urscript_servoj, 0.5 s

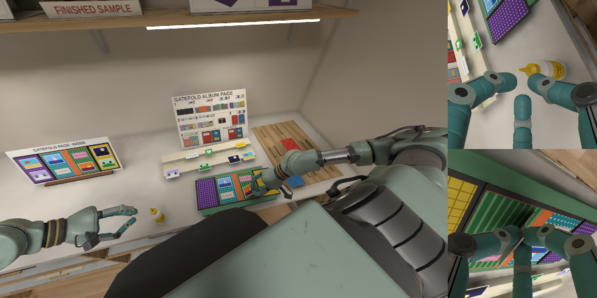R joints 11 83 -55 127 78 -36 -26, 292 -304 60, 22 46 -86, 19 84 50, 0, tips 0 -10 145, 7 4 144, -6 3 144. L joints 61 68 -84 126 109 -43 31, 374 152 178, 10 -74 -67, -90 21 -37, 14, tips 0 15 147, 13 -7 147, -14 -7 147. Torso joints 493. Base. Head -29 49. Camera 92 -38 685, 58 -31 -75, -48 -88 0
servoj([0.1850, 1.4544, -0.9611, 2.2113, 1.3588, -0.6369, -0.4549]) # right
rq_move(255) # right
set_thumb([0.000, -0.010, 0.145]) # right
set_index([0.007, 0.004, 0.144]) # right
set_middle([-0.006, 0.003, 0.144]) # right
servoj([1.0643, 1.1910, -1.4744, 2.1949, 1.8963, -0.7495, 0.5467]) # left
rq_move(230) # left
set_thumb([0.000, 0.015, 0.147]) # left
set_index([0.013, -0.007, 0.147]) # left
set_middle([-0.014, -0.007, 0.147]) # left
set_torso([0.493])
set_base([0.000, 0.000, 0.0000])
set_head([-0.4981, 0.8502])

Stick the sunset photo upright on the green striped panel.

servoj([0.3558, 1.2174, -1.0022, 2.3138, 1.2665, -1.4785, 0.1588]) # right
set_thumb([0.000, -0.007, 0.144]) # right
set_index([0.004, 0.002, 0.142]) # right
set_middle([-0.003, 0.001, 0.142]) # right
set_index([0.014, -0.007, 0.146]) # left
set_middle([-0.014, -0.007, 0.146]) # left
set_base([0.000, 0.000, -0.0001])
